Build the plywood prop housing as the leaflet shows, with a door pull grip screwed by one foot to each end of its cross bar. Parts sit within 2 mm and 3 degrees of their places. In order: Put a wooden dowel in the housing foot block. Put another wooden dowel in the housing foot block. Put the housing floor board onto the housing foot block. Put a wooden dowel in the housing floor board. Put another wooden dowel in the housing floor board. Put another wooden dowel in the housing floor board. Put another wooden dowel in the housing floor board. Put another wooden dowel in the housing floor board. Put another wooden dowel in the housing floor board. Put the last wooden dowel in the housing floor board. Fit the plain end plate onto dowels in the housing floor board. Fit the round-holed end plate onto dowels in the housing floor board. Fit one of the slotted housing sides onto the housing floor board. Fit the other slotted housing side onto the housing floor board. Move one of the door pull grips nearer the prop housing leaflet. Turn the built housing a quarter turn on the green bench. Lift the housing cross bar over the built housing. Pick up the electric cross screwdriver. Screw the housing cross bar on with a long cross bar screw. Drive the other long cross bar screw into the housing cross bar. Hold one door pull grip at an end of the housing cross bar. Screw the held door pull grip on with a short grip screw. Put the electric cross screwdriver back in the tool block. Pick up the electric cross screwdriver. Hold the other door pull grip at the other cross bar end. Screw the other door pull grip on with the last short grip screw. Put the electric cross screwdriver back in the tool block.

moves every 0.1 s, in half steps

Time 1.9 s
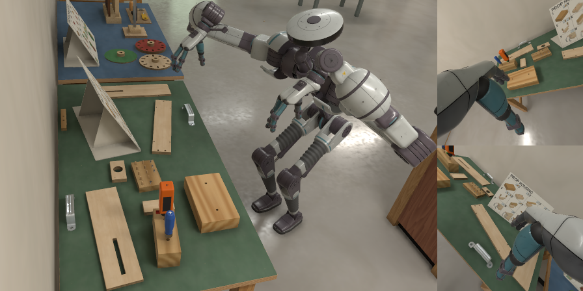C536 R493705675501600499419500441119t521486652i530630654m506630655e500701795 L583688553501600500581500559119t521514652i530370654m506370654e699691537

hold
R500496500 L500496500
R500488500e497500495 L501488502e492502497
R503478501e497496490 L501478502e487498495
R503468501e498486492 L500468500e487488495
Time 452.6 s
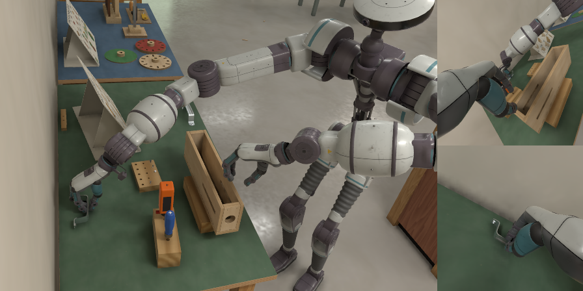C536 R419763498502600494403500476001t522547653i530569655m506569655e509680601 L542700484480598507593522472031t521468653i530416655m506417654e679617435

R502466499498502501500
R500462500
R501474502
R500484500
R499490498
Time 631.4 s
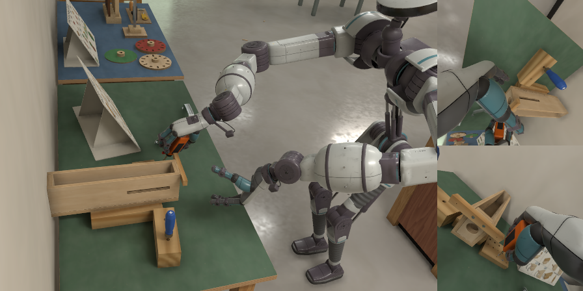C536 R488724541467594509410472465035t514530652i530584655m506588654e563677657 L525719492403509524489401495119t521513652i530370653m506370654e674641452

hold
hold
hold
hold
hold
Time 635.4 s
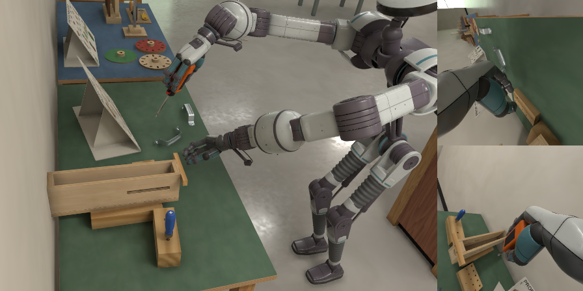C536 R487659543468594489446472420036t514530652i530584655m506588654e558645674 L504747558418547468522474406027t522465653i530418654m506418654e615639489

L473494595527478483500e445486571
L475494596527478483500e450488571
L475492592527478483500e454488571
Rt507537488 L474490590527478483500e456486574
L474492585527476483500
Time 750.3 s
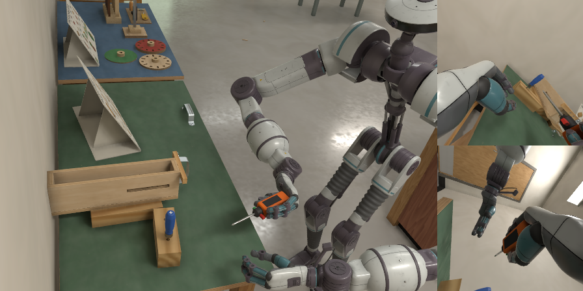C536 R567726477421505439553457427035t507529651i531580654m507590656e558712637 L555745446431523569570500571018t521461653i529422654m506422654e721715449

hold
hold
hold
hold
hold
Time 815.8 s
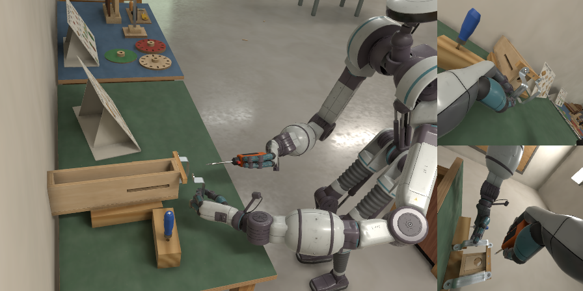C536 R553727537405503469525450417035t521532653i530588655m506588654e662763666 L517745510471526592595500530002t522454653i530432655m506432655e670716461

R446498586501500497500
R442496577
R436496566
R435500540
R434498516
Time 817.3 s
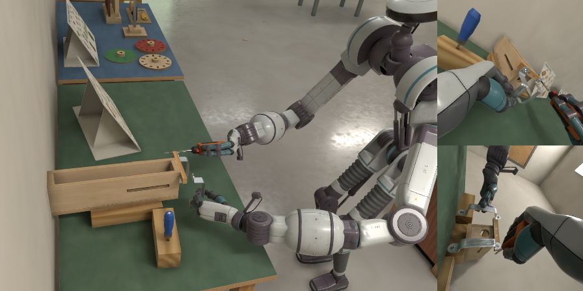C536 R515727548405504469525450417035t521532653i530588655m506588654e634753673 L517745510471526592595500530002t522454653i530432655m506432655e670716461

R505498487 Lm501509496
R506498488
R506498488
R507498488
R506496488
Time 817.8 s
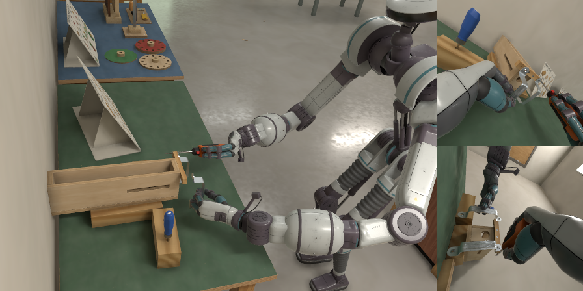C536 R516727546405505470524450417035t521532653i530588655m506588654e634754670 L517745510471526592595500530001t522454653i530432655m506432655e670716461

R505496491
hold
hold
R503498496
hold
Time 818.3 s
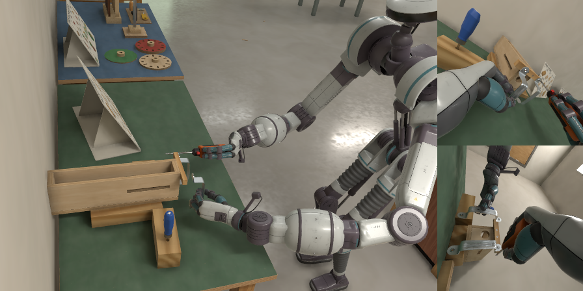C536 R516727545405505470524450417035t521532653i530588655m506588654e635754669 L517745510471526592595500530001t522454653i530432655m506432655e670716461

hold
hold
hold
hold
hold
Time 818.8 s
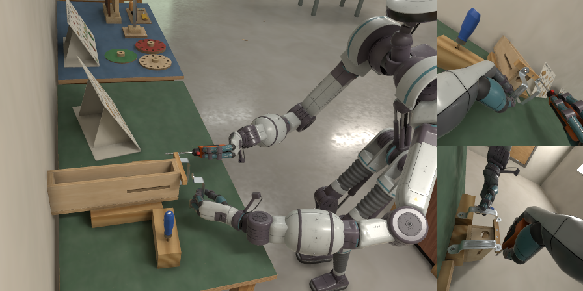C536 R516727545405505470524450417035t521532653i530588655m506588654e635754669 L517745510471526592595500530001t522454653i530432655m506432655e670716461

R502496495
R504496494
R505496491500496500500
hold
hold
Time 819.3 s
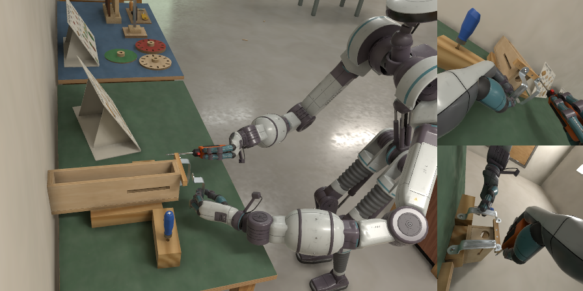C536 R517727544405505470524450417035t521532653i530588655m506588654e634754669 L517745510471526592595500530001t522454653i530432655m506432655e670716461

hold
R499498507
R497498517
R500498522
R505498524
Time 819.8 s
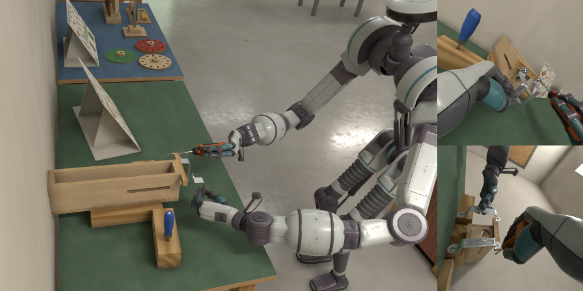C536 R516727546405505469525450417035t521532653i530588655m506588654e634753672 L517745510471526592595500530001t522454653i530432655m506432655e670716461

R522498523
R538498519
R549498514
R551496513
R557496513
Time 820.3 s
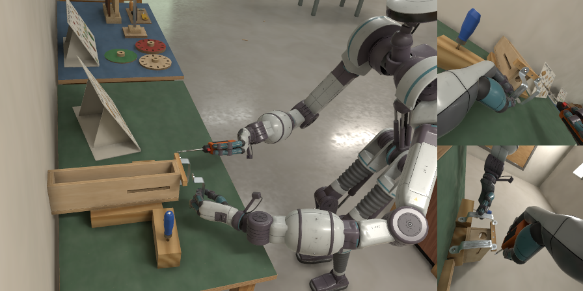C536 R527726552405505469525450417035t521532653i530588655m506588654e641755678 L517745510471526592595500530001t522454653i530432655m506432655e670716461

R562498510
R568498498
R566496486
R559496461
R549498436
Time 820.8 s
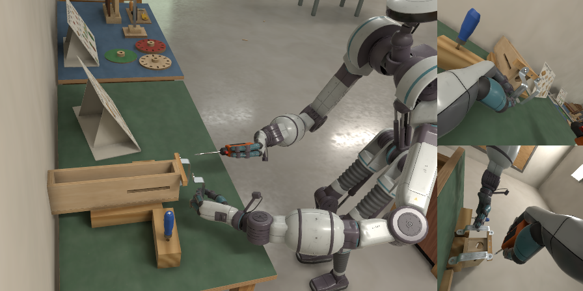C536 R543726547405505468525450417035t521532653i530588655m506588654e652759678 L517745510471526592595500530001t522454653i530432655m506432655e670716461

R542498420
R536498418
R530498419
R524498424
R510498433
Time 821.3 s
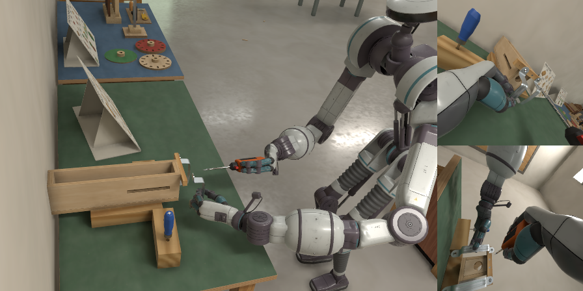C536 R551726527405504469525450417035t521532653i530588655m506588654e658763659 L517745510471526592595500530001t522454653i530432655m506432655e670716461

R500500445500498500500
R493500461
R493500477
R495500489
hold
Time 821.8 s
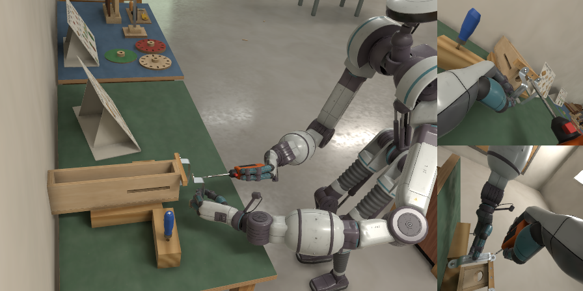C536 R549726519405504468525450417035t521532653i530588655m506588654e657762650 L517745510471526592595500530001t522454653i530432655m506432655e670716461

R501498497
hold
R500498500
hold
hold
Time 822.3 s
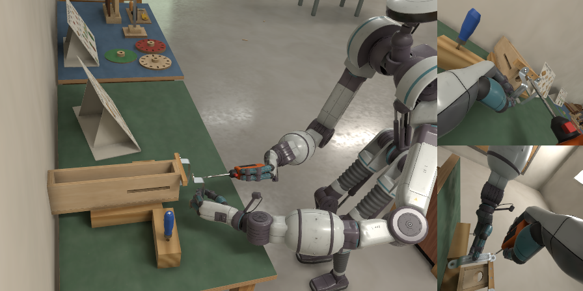C536 R549726519405504468526450417035t521532653i530588655m506588654e656762650 L517745510471526592595500530001t522454653i530432655m506432655e670716461

hold
R488500494500502500500 L495500494e494492496
R477500489501504497500 L489500490497498499500e488490497
R469500486 L484500485496498500500e487492500
R470500488501504497500 L485502487e486496502
R472504489 L485504487497500499500e486496502
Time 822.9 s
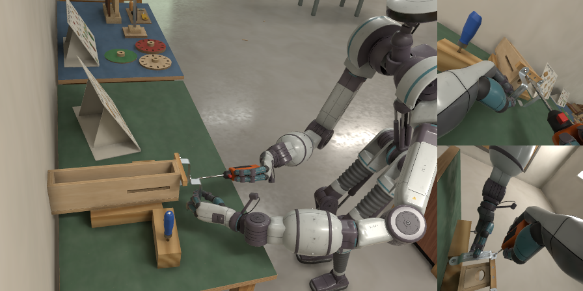C536 R544727517405506471523450416035t521532653i530588655m506588654e654761645 L515746507470528591595501531001t522454653i530432655m506432655e668714461

R477500489 L486500489497500499500
R486498494500502500500
L498500496498498501500
hold
hold
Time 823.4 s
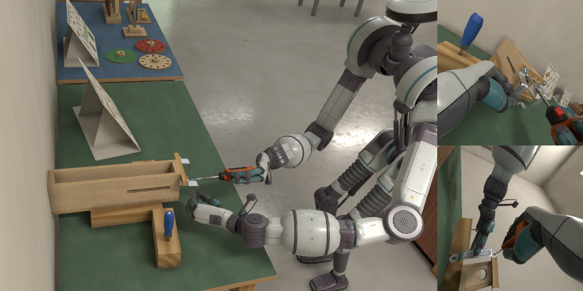C536 R540727515404506472522450416035t521532653i530588655m506588654e653761642 L513746506469529591595501532001t522454653i530432655m506432655e666714461

hold
hold
R492498497
R487496495
R489496496
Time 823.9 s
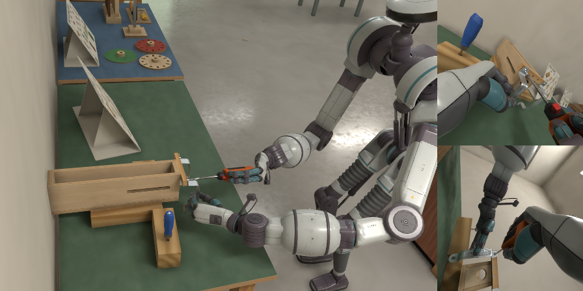C536 R539726515404506472522450416035t521532653i530588655m506588654e652761641 L513746506469529591595501532001t522454653i530432655m506432655e666714461

hold
R500498500
L501498502
hold
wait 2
R499498498
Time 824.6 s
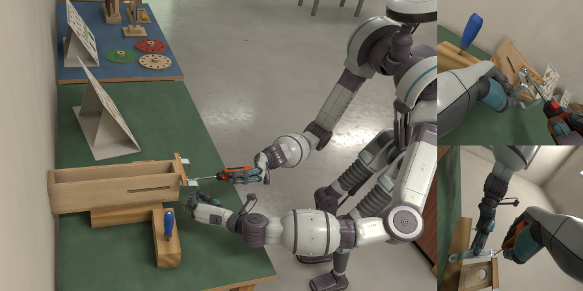C536 R538726515404506472522450416035t521532653i530588655m506588654e651760641 L513746506469529591595501532001t522454653i530432655m506432655e666714461

R499496498
R498496496
hold
R497498499
R496498500
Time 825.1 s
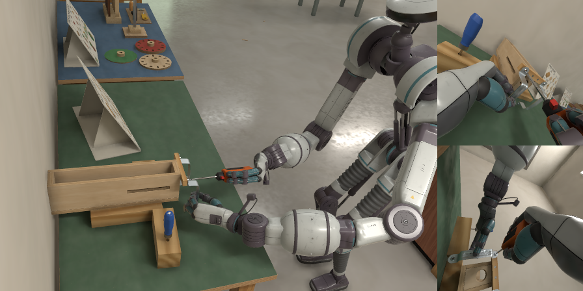C536 R538726514404506472522450416035t521532653i530588655m506588654e651760641 L513746506469529591595501532001t522454653i530432655m506432655e666714461

R496498500
R497498499
R497498499
hold
R497500499
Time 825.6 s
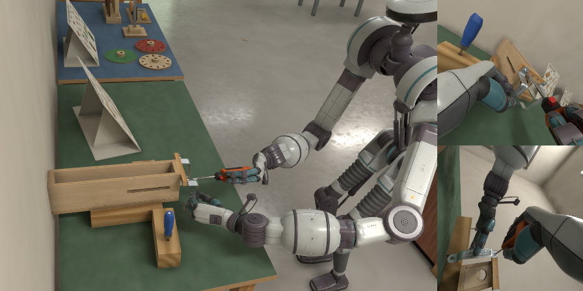C536 R537726514404506472522450416035t521532653i530588655m506588654e650760640 L513746506469529591595501532001t522454653i530432655m506432655e666714461

hold
R497498499
hold
R498500501
R498500501
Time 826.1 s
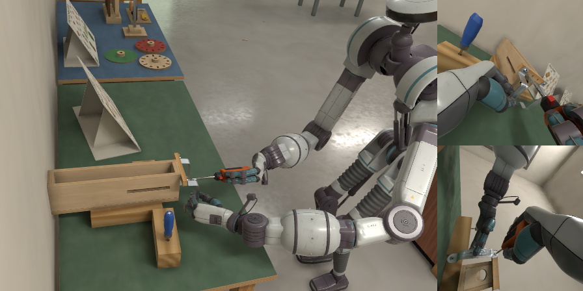C536 R536726514404506472522450416035t521532653i530588655m506588654e649760640 L513746506469529591595501532001t522454653i530432655m506432655e666714461

Lt505476491m500509495
hold
hold
R497500499
hold
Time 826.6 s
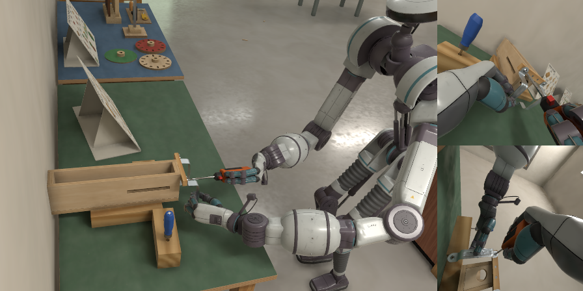C536 R536726514404506472522450416035t521532653i530588655m506588654e649760640 L513746506469529591595501532001t522454653i530432655m506432654e666714461

hold
R493502499
R487502500
R487502500
R488500499
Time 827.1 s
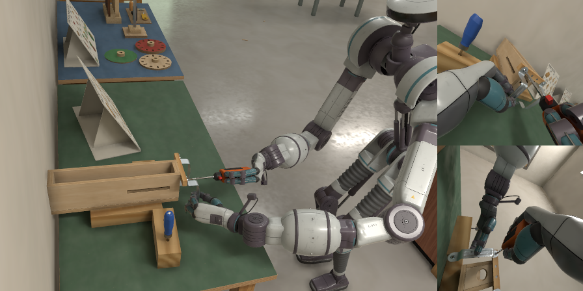C536 R536727514404505472522450416035t521532653i530588655m506588654e649760640 L513746506469529590595501532001t522454653i530432655m506432654e666714461

hold
R488500497
hold
hold
R486500498
